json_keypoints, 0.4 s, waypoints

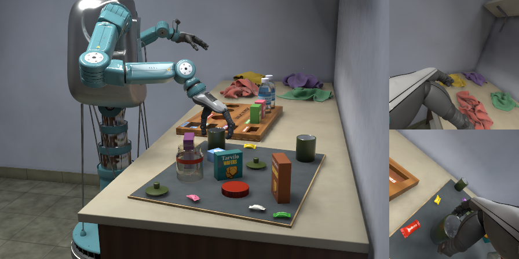R 396 -538 70, 0 0 -100, 84 -54 0, 73, tips 15 3 125, 24 91 126, 7 91 125. L 429 430 247, 71 -41 -57, -50 -86 0, 96, tips 15 12 123, 21 -106 124, 4 -106 125. Base. Camera 245 -1906 484, 6 96 -28, 100 -7 -2
{"right": {"points": [396.1, -537.6, 190.2, 357.1, -512.8, 70.1, 435.4, -562.5, 70.3], "thumb": [14.9, 3.1, 124.7], "index": [23.5, 90.9, 125.9], "middle": [6.8, 90.8, 125.3]}, "left": {"points": [344.0, 479.6, 315.2, 400.0, 380.1, 246.5, 458.4, 480.3, 246.8], "thumb": [15.2, 12.0, 123.1], "index": [21.2, -105.7, 124.2], "middle": [4.1, -106.2, 125.3]}, "base": [0.0, 0.0, 0.000]}

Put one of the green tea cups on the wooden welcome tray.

{"right": {"points": [396.1, -537.6, 190.4, 361.5, -515.6, 70.3, 431.1, -559.7, 70.4], "thumb": [15.0, 8.0, 124.7], "index": [23.5, 86.5, 125.9], "middle": [6.7, 82.2, 125.3]}, "left": {"points": [343.9, 479.7, 315.2, 399.9, 380.2, 246.5, 458.3, 480.5, 246.8]}}
